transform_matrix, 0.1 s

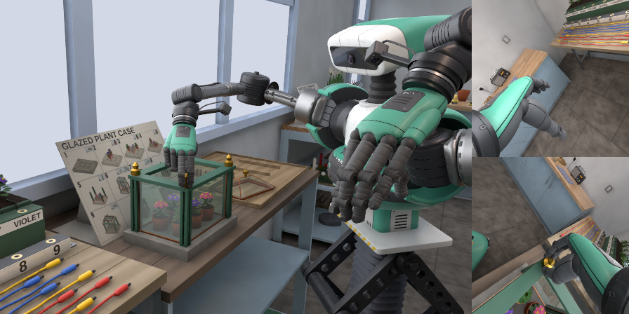R 480 -76 209, 1 0 -100, 18 98 0, 16, tips 15 30 124, 24 60 126, 6 62 125, -10 41 57, -21 40 52. L 299 485 372, 0 1 -100, -91 -42 0, 96, tips 15 12 123, 21 -106 124, 4 -106 125, -13 -107 122, -28 -104 102. Base. Camera 562 937 550, -19 -95 -26, -98 18 5
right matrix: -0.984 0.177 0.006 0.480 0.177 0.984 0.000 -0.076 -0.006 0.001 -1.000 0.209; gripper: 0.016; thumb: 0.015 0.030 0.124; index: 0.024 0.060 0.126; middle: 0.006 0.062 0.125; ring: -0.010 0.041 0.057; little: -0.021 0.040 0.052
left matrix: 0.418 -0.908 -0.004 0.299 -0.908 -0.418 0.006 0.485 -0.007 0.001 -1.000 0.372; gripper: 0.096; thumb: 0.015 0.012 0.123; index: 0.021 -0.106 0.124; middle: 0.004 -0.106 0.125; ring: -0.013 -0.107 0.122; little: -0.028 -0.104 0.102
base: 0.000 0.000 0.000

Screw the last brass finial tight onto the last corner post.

right matrix: -0.947 0.321 0.006 0.480 0.321 0.947 -0.001 -0.076 -0.006 0.001 -1.000 0.208; gripper: 0.001; thumb: 0.018 0.054 0.115; index: 0.022 0.049 0.122; middle: 0.006 0.051 0.120; ring: -0.010 0.043 0.056; little: -0.021 0.041 0.051
